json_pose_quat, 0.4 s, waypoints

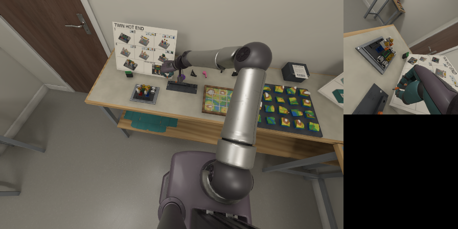R 645 283 92, 30 5 -95, 2 100 6, 0, tips 14 36 124, 16 55 125, 6 45 63, -10 42 56, -22 42 51. Base. Camera 7 163 791, 46 7 -88, 14 -99 0
{"arm": {"position": [0.645, 0.283, 0.092], "rotation": [0.150, 0.012, 0.988, 0.029], "gripper": 0.000, "thumb": [0.014, 0.036, 0.124], "index": [0.016, 0.055, 0.125], "middle": [0.006, 0.045, 0.063], "ring": [-0.010, 0.042, 0.056], "little": [-0.022, 0.042, 0.051]}, "base": [0.000, 0.000, 0.000]}

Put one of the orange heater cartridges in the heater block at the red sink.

{"arm": {"position": [0.590, 0.371, 0.121], "rotation": [0.131, 0.013, 0.991, 0.032], "thumb": [0.016, 0.047, 0.120], "index": [0.018, 0.044, 0.122], "middle": [0.006, 0.044, 0.064], "ring": [-0.010, 0.042, 0.057]}}
